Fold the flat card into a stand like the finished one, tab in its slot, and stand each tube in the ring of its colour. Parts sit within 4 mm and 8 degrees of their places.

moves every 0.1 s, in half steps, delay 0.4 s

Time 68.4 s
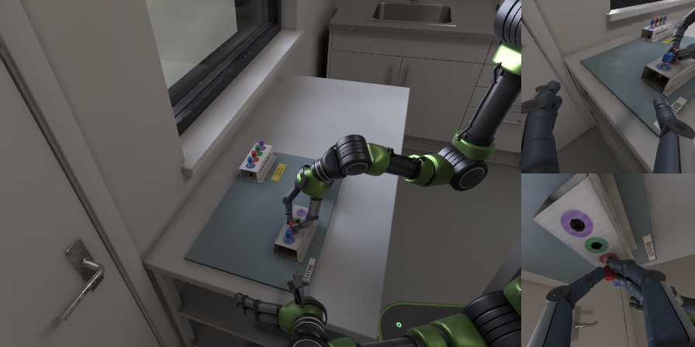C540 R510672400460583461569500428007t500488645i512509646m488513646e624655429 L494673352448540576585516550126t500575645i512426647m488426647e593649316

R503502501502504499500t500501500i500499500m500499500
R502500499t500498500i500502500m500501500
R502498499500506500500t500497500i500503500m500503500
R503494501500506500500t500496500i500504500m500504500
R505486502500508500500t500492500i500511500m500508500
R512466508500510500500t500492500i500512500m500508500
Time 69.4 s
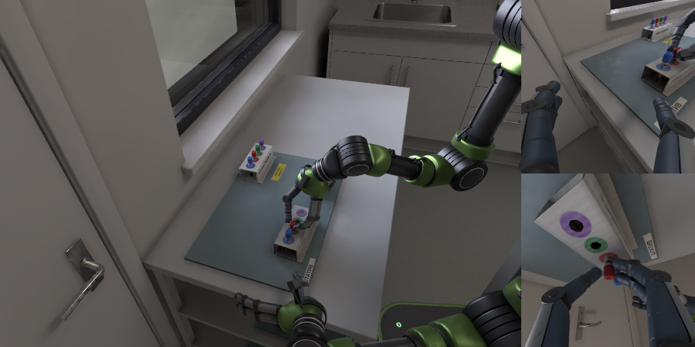C540 R511671400458583464566500424021t500480645i512517646m488520646e624655428 L494673352448540576585516550126t500575645i512426647m488426647e593649316

R555464611495510504500
R558480619496512506500
R559488620495514509500
R559494620495514509500
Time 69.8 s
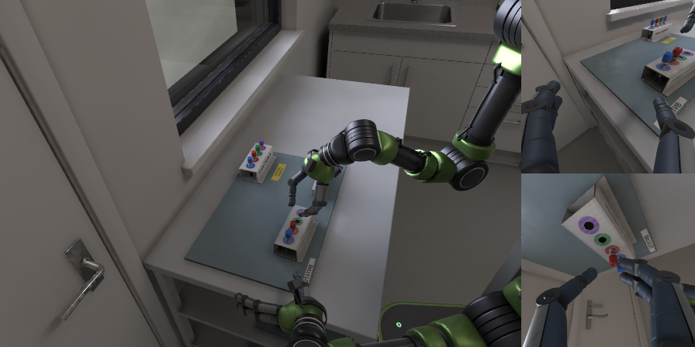C540 R515662407456583466561500421031t500476645i512524646m488524647e625655429 L494673352448540576585516550126t500575645i512426647m488426647e593649316

R558496619495516509500
R558506619497516508500
R553516612498516505500
R540518581499512503500
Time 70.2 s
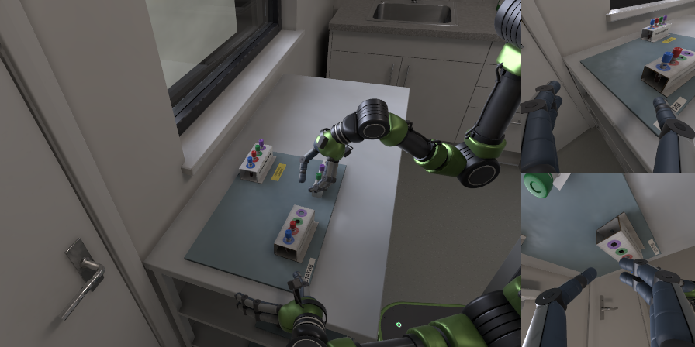C540 R523658425451580467556500417031t500475645i512524646m488524647e634656431 L494673352448540576585516550126t500575645i512426647m488426647e593649316

R523512547
hold
hold
hold
